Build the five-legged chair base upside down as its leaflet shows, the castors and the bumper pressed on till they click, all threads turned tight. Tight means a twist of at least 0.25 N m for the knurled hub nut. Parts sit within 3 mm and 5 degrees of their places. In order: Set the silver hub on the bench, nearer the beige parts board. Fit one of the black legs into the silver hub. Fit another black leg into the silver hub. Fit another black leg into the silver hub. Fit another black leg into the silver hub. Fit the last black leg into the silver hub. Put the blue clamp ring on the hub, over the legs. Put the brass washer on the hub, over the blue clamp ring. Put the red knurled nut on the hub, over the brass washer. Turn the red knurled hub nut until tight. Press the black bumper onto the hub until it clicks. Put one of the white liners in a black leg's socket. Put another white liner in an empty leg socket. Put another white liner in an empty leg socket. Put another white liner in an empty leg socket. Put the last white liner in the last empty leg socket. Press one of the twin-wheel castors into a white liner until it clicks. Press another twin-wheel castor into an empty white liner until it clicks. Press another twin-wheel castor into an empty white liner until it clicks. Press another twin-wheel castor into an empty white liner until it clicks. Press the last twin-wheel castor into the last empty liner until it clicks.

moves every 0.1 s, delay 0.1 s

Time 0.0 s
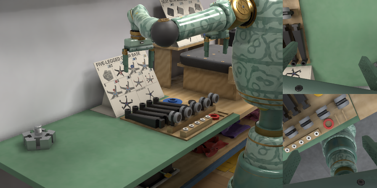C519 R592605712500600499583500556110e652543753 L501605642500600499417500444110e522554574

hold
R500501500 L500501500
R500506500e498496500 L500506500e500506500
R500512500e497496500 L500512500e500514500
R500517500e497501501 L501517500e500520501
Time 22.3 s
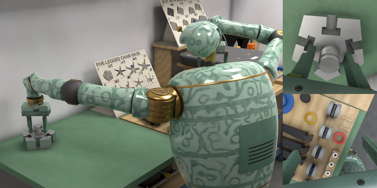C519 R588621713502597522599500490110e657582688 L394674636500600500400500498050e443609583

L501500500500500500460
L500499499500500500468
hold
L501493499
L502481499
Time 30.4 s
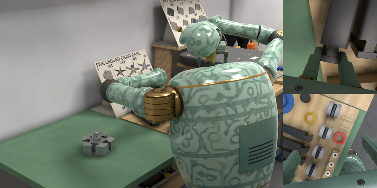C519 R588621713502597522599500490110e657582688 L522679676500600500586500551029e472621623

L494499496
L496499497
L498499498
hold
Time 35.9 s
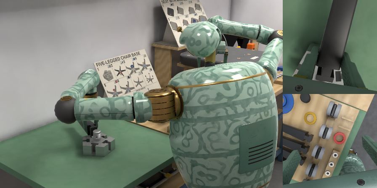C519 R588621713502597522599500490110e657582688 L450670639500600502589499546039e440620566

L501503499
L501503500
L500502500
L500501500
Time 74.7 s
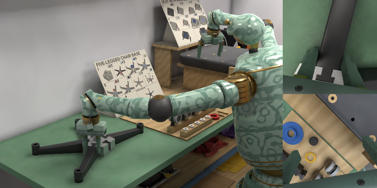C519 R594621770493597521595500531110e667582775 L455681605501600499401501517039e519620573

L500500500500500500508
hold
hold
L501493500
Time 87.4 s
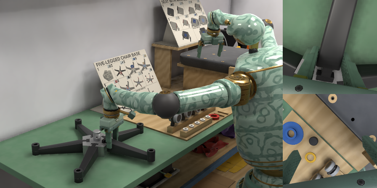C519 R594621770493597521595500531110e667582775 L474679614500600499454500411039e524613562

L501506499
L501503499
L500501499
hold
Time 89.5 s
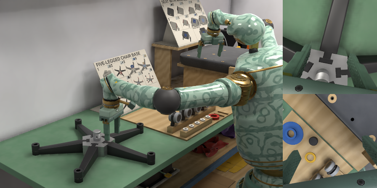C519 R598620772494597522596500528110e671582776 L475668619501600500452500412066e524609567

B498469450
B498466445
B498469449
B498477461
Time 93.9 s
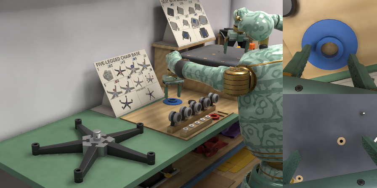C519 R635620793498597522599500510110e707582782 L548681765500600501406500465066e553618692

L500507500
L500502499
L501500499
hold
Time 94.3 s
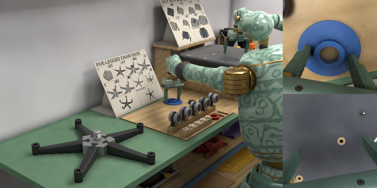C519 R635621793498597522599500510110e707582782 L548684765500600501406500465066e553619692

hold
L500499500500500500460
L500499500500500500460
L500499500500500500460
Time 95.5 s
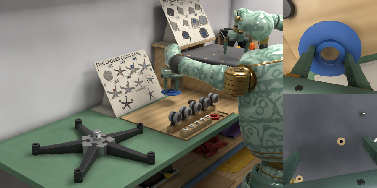C519 R635621793497597522599500510110e707582782 L542664756499600501407500464051e542607683

L468480448499499499500
L468487447
L467493446499498500500
L467497445
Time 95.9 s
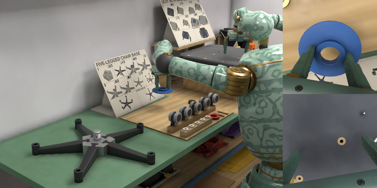C519 R635621793497597522599500510110e707582782 L528659734500600501407500463051e527603661

L466498445
L466498445499499500500
L467498446
L466499445500499500500
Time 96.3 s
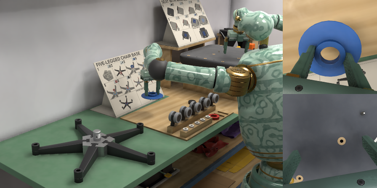C519 R635621793497597522599500510110e707582782 L514659711499600500408500462051e521604638

L466499446500498499500
L466499444
L467498445499499500500
L468498446
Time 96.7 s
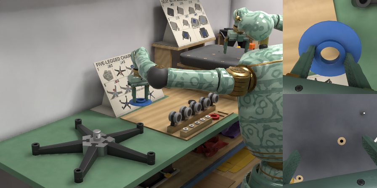C519 R635621793498597522599500510110e707582782 L499659689500600501408501460051e520607619

L467499446500499500500
L467499446500498500500
L466499445
L467498446499499501500
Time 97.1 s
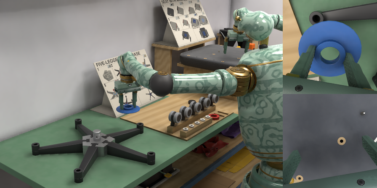C519 R635621793498597522599500510110e707582782 L485659666501600501409501458051e524609604

L467498446
L467499446500499500500
L467499447500498500500
L468499448e504498493
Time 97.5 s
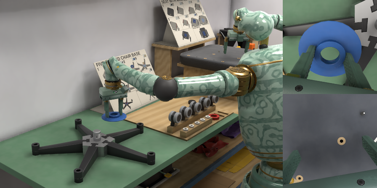C519 R635620792498597522599500510110e707582782 L470659643501600501410501457051e526610597

L471500451499499501500
L475501458
L481503470500499501500
L488504481
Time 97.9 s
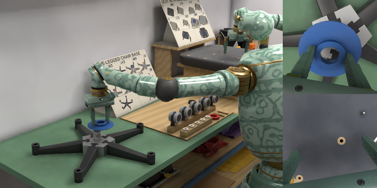C519 R635621792498597522599500510110e707582782 L459660625501600500410501456051e526610597

L495502491
hold
hold
hold
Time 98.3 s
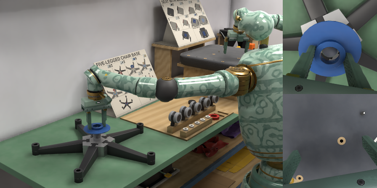C519 R635621793498597522599500510110e707582782 L458661623500600500410500455051e526611598

hold
hold
L500498501
hold
L501498501
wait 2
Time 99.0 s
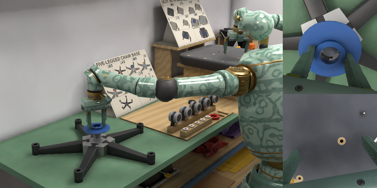C519 R635621793498597522599500510110e707582782 L458661623500600500410500455051e526611598

hold
L500499499
L499501499
L500503499
L501503500
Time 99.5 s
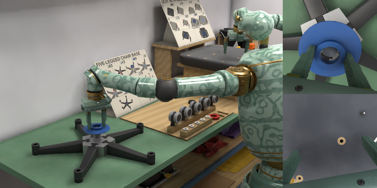C519 R635620793498597522599500510110e707582782 L457662623500600500410500455051e526611598

L501504499
L500505500
L500509500
L501512500
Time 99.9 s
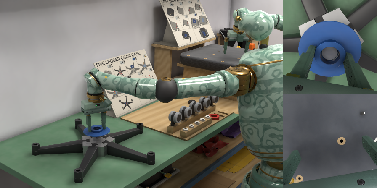C519 R635620793498597522599500510110e707582782 L457665623500600500410501455051e526612598

L501514499
L500513499
L500511500
L501507500
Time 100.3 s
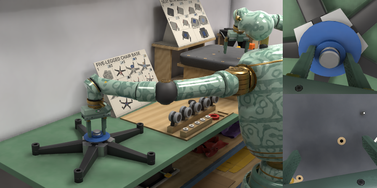C519 R635621793498597522599500510110e707582782 L457672623501600500410501455051e526614599

L501504500
L501501499
hold
L501499500
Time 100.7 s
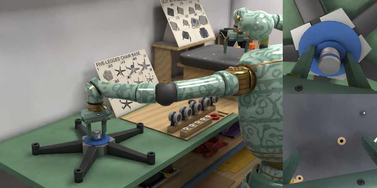C519 R635621793498597522599500510110e707582782 L457674623500600500410500456051e526615598

hold
hold
L500500500500500500517
hold
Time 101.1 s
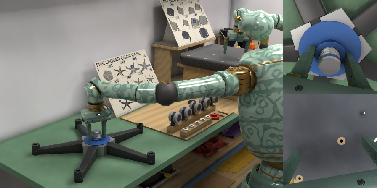C519 R635621793498597522599500510110e707582782 L457674623500600500411500455053e526615598

hold
hold
L501497499
L502486500
L503473503
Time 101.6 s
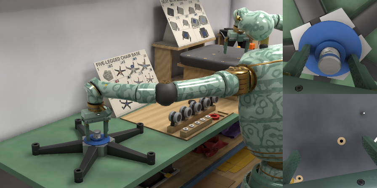C519 R635621793498597522599500510110e707582782 L457673623500600500411500455068e526614598

L510462514500501500500
L519458525500503499500
L527465536500505499500
L533475544500505500500e500489498
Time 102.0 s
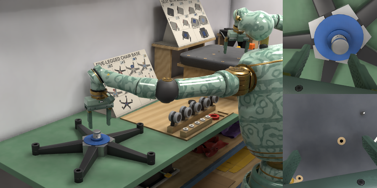C519 R635621793498597522599500510110e707582782 L463658631500600500409500458068e527610596

L537485548499506500500
L539491549500506499500
L540496548500506498500
L541499548500506499500
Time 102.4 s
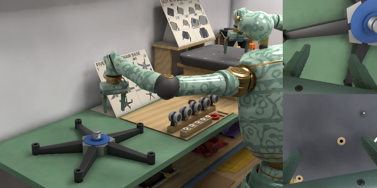C519 R635621793498597522599500510110e707582782 L478652651499600500406499465068e526607598

L542500548500506499500
L542500548500506499500
L543500547501506499500
L544501545501506499500
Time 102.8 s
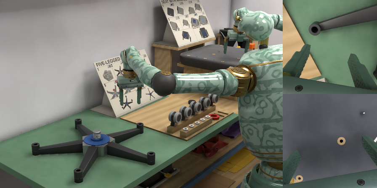C519 R635621793498597522599500510110e707582782 L496652671499600499403499474068e523606606

L545501545500506499500
L546500545500506499500
L546500544500506499500
L546500542500506499500
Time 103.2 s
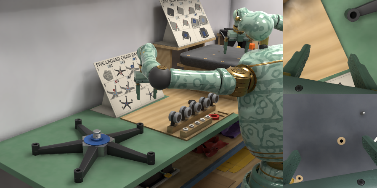C519 R635621793498597522599500510110e707582782 L515652690500600499402499482068e521603620

L547500541501506500500
L548499541501506500500
L548499540501506499500
L548500540500506499500
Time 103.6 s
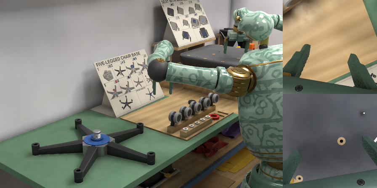C519 R635621793498597522599500510110e707582782 L535652708500600499400499491068e521600639

L548503539500506500500
L549506538501506500500
L549513536501506500500
L546520533501505500500
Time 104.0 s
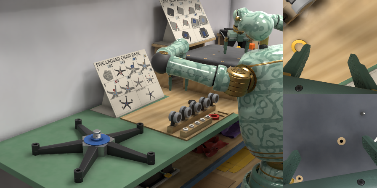C519 R635621793498597522599500510110e707582782 L555654724500600499400500500068e528599660

L538529527501504500500
L528535519501503499500
L515531510501502499500
L505524504
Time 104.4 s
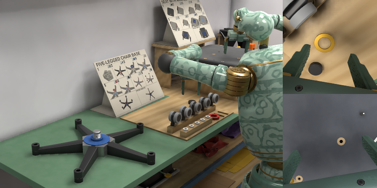C519 R635621793498597522599500510110e707582782 L570667734500600499400500505068e533607672

L501513500
hold
hold
hold
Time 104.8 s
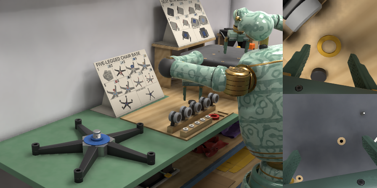C519 R635621793498597522599500510110e707582782 L571672734500600500400500506068e533610672

hold
hold
L499500499
hold
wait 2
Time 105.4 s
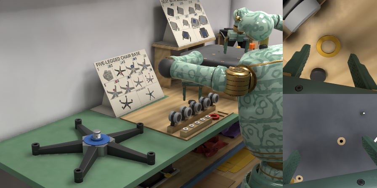C519 R635621793498597522599500510110e707582782 L570672734500600500400500506068e533610672

L501506505
L502513508
L501518506
L501519502
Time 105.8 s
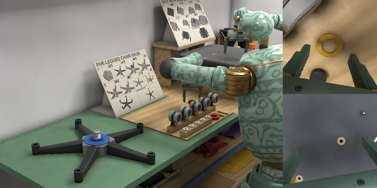C519 R635621793498597522599500510110e707582782 L571677737500600500400500506068e534613674

L500519500
L500517500
L500513499
L500508499
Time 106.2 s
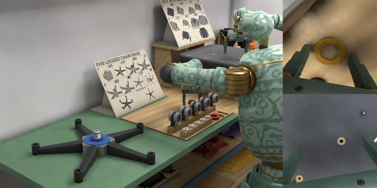C519 R635621793498597522599500510110e707582782 L571684737500600500400500506068e535618674

hold
hold
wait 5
L501499500500500501460
L501500500500500501460
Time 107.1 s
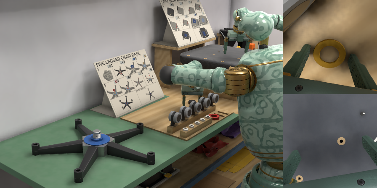C519 R635621793498597522599500510110e707582782 L571685737500600500400500506067e535618674

L500500500500500500460
L500500499500500500490
L500493499500500500490
L500480499500500500490
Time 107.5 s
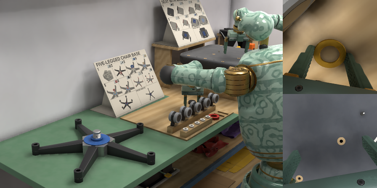C519 R635621793498597522599500510110e707582782 L571685737500600500400500506054e535618674

L495466496
L486455489
L475456481
L464464473
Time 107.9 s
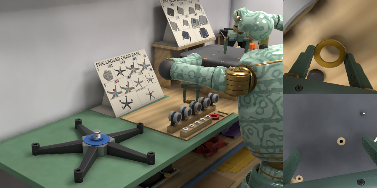C519 R635621793497597522599500510110e707582782 L567670734499600501400499506054e531607668

L457475467
L454484464
L453490462
L453495461
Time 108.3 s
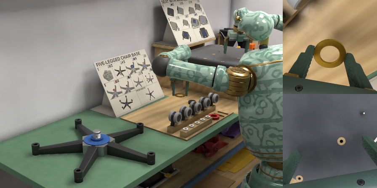C519 R635621793497597522599500510110e707582782 L548660720500600500400500506054e523604649

L453498460
L454499459
L454499458
L454499457500500500500
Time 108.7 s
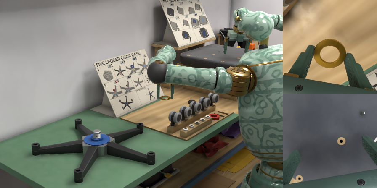C519 R635621793497597522599500510110e707582782 L528659704500600500400500506054e520606629

L455500456
L456500456
L458500457
L458499456
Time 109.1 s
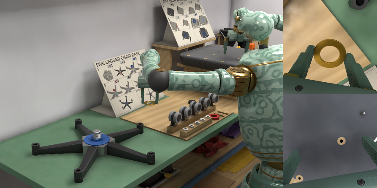C519 R635621793497597522599500510110e707582782 L509660685500600500400500506054e522609612

L459499455
L460499454
L460499454
L461500453
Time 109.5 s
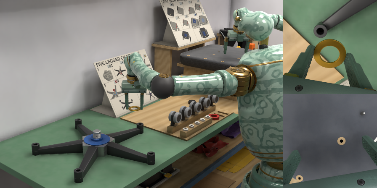C519 R635621793497597522599500510110e707582782 L491659666500600500400500506054e525611600

L462500453
L463499453
L463499452
L463500451
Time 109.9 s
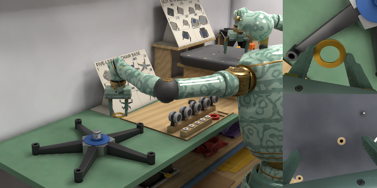C519 R635621793497597522599500510110e707582782 L475659646501600500400501506054e527612595

L466501453
L471502459
L477503467
L484504478
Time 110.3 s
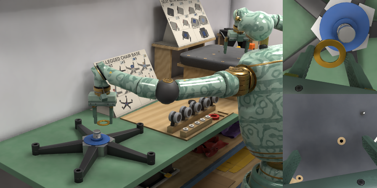C519 R635620793497597522599500510110e707582782 L461660627501600500400501506054e526612597

L491504489
L497502496
L500500499500500501500
hold
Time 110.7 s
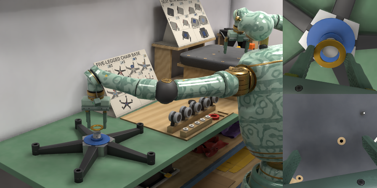C519 R635621793498597522599500510110e707582782 L458662623500600500400500506054e526613597

hold
L499502501
L498505501
L499506501
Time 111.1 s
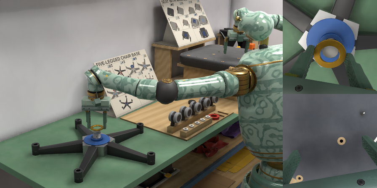C519 R635620793498597522599500510110e707582782 L458663623500600500400500506054e526613598

L500505500
L501505500
L500506499
L500509499
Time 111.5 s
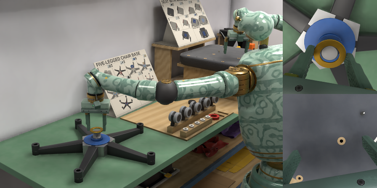C519 R635620793498597522599500510110e707582782 L457665623500600500400500506054e526614598

L500512500
L500512500
L500510500
L500506500
